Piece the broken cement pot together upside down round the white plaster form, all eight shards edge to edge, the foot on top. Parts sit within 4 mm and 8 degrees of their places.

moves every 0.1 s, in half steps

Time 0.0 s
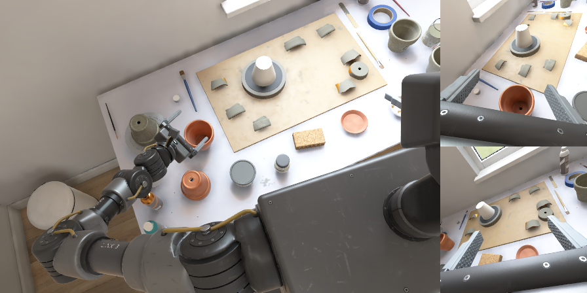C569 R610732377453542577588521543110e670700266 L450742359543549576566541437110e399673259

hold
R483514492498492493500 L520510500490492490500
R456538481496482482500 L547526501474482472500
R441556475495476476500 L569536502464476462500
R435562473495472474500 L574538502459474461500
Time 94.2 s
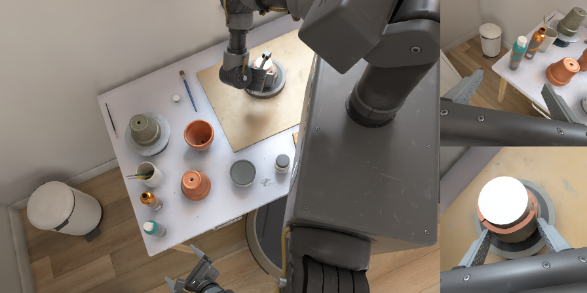C569 R509782425515583554597500474077e495679429 L442751255438561549562500578100e492679164

hold
R500500500500500500510
R500500500500500500508
hold
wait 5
R498498496
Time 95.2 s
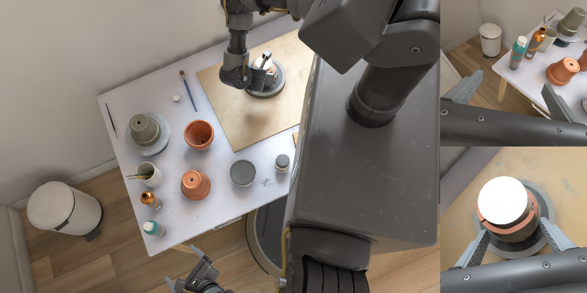C569 R509782425515583554597500474085e495679428 L442751255438561549562500578100e492679164

R497494488504500498500
R495490481506500499500
R496486482506500499500
R499486489
hold
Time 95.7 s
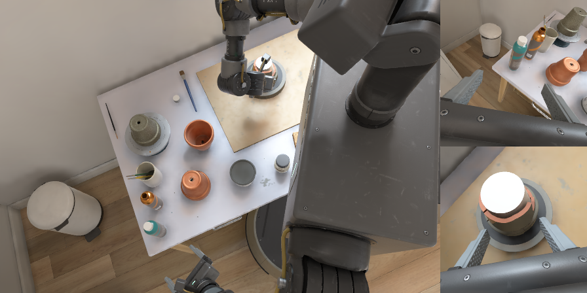C569 R508780422515581556597500474085e492680424 L442751255438561549562500578100e492679164

hold
hold
hold
R498500499500500500470
hold
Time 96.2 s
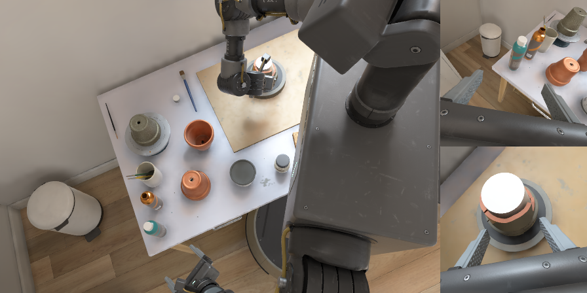C569 R508780422515581556597500474084e491680424 L442751255438561549562500578100e492679164

R500500500
hold
hold
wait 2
R500500503
R502500507
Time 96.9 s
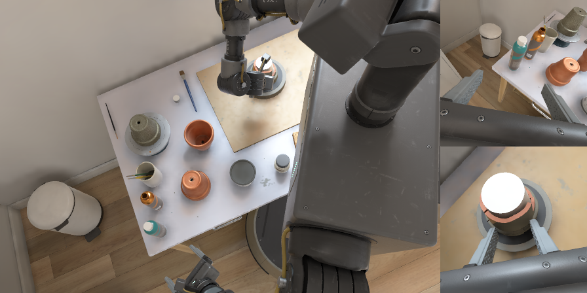C569 R508780422515581556597500474055e492680424 L442751255438561549562500578100e492679164

R502500507
R502500507
hold
hold
R498500486
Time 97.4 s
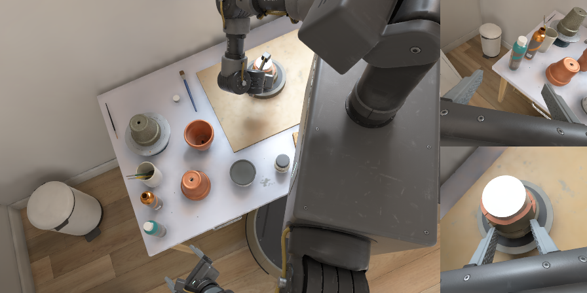C569 R508780423515581556597500474055e492680425 L442751255438561549562500578100e492679164

R495500471e473502466
R490500460e460500454
R488498460e467502457
R492498474
hold
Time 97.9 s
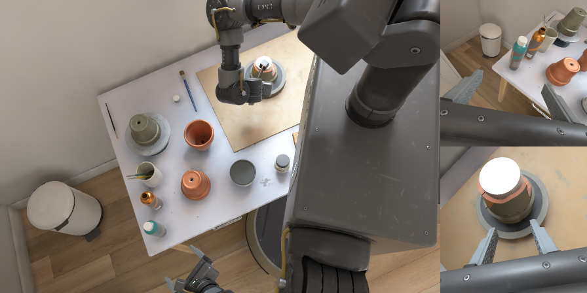C569 R506779415515581557597500474055e486681417 L442751254438561549562500578100e492678164

hold
hold
hold
R510468503483482502540
R521440509469464504540
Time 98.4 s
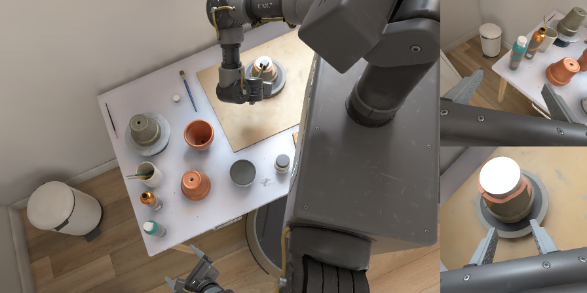C569 R507777415512583554598499478055e487678420 L442751255438561549562500578100e492679164

R535442514464462505540
R543460516463464502540
R547472518464468500536
R549480518466472499500
R552482517468474498500e701440596
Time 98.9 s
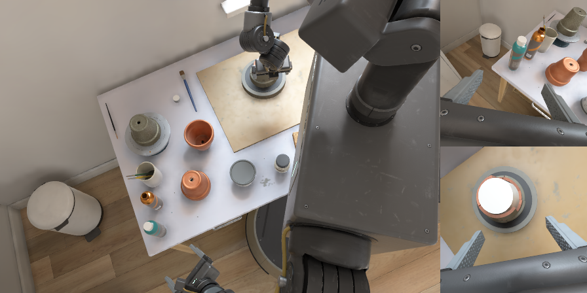C569 R518767419499596527600498509105e515660452 L442751255438561549562500578100e492678164

R564484522467474497500e714446569
R580488531464472495500e704442540
R594494539462474494500
R597500542465478493500
R598506540466480492500
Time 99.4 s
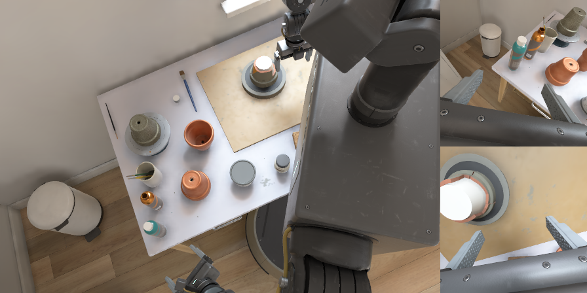C569 R536765426502600499595499530105e560645461 L442750255438561549562500578100e492678164

R596508539469484491500
R598512537473488489500
R598518537476490489500
R598522537477492490500
R598526537479492489500
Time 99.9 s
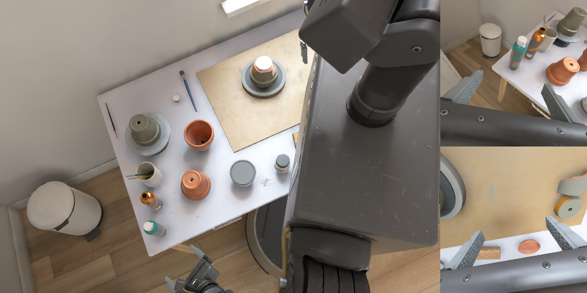C569 R562769436512596475591500542105e569641461 L442751255438561549562500578100e492678164

R596532536480494490500e490534497
R594538535480494490500e486548495
R591544532482496491500e482564491
R584552532485498491500
R580558531486498492500
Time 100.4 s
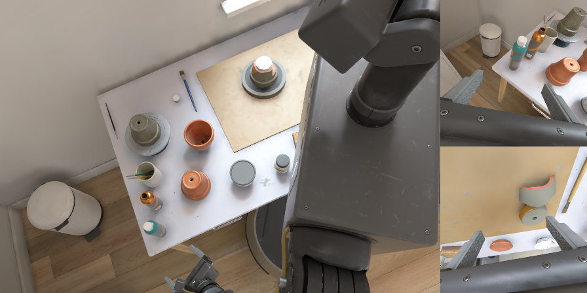C569 R588780446522588457589500547105e564656459 L442751255438561549562500578100e492678164

R580562531486498492500
R563548523490498493500
R531524512
hold
hold
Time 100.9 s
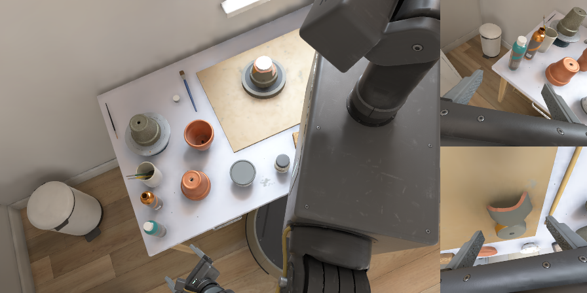C569 R601789450526583451588500548105e564673452 L442750255438561549562500578100e492678164

hold
hold
hold
R507526490
R510550480498500499500
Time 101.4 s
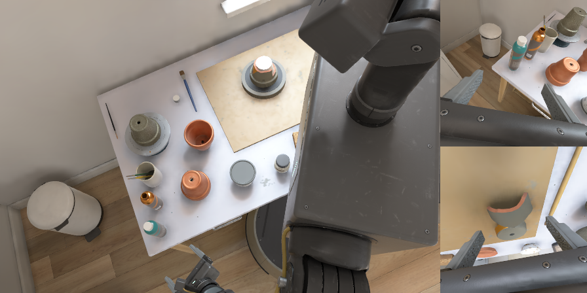C569 R601791450527583452588500548105e565675451 L442751255438561549562500578100e492678164

R507546480
R502524494
R502514501
R500510500
R500506500
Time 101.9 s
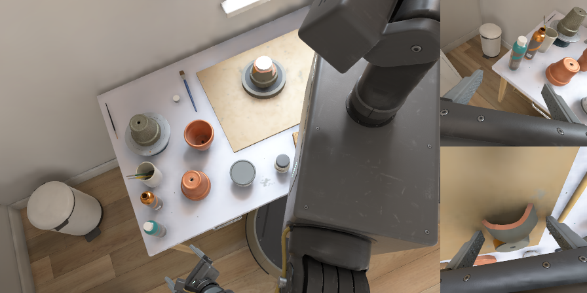C569 R602798448527583451588499548105e566684446 L442751255438561549562500578100e492678164

hold
hold
R500504500500500500460
R500504500500500500460
R498502499502500501460
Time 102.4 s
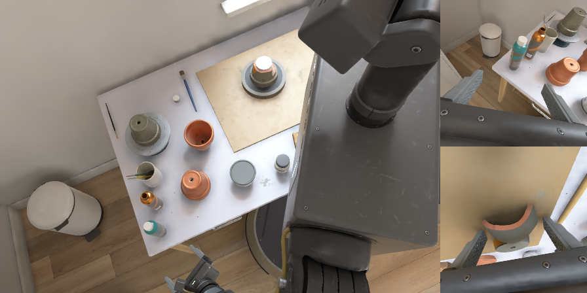C569 R602798448527583451588500548087e566684446 L442751255438561549562500578100e492678164

R500502500500500500460
R500502500500500500490
R500502500500500500490
R500502500500500500490
hold
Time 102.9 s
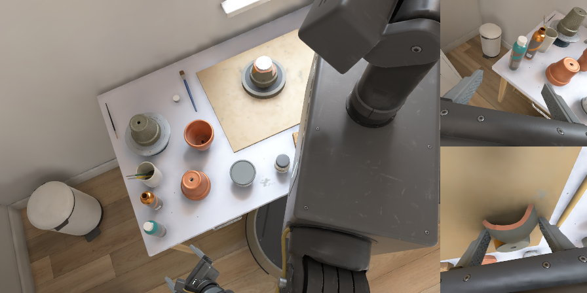C569 R602798448527583451588500548083e566684446 L442751255438561549562500578100e492678164

hold
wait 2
R498474499500498503500
R492448497500494507500
R471438488496484525500
R450448477494474541500
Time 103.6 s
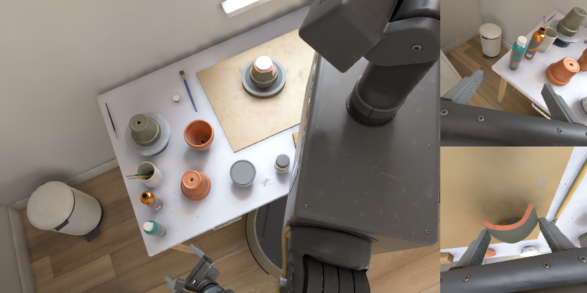C569 R599791446523584452585507553083e565672453 L442751255438561549562500578100e492678164

R438460472492468550500
R432470473494466551500
R427480477497466553500
R422486480501468554500
R419490481504468554500
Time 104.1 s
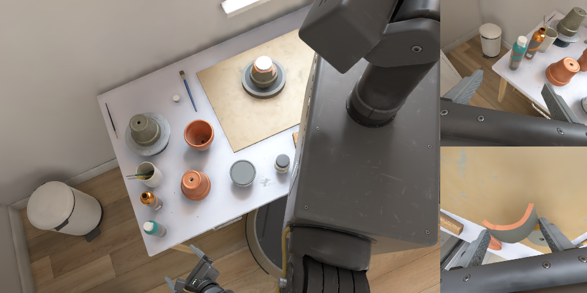C569 R583784441501588452558539572083e567660457 L442751255438561549562500578100e492678164

R417490484509468555500
R414492487511468554500
R412494490514470554500
R408496495517472553500
R407498497521472551500
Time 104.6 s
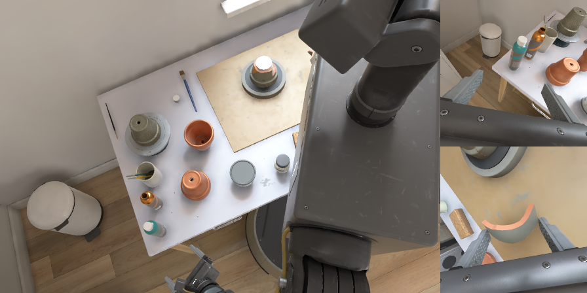C569 R558782437469585458508547588083e568659457 L442751255438561549562500578100e492678164

R406500498524474551500
R405500503527476551500
R405496505529478550500
R407492507531480549500
R412488506530484540500
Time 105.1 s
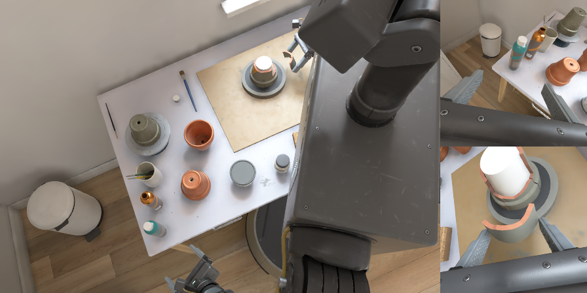C569 R533781438441574467471519594083e566667455 L442751255438561549562500578100e492678164

R419488501527488531500
R432498493517492518500
R451510488506496505500
R475510491501500498500
hold
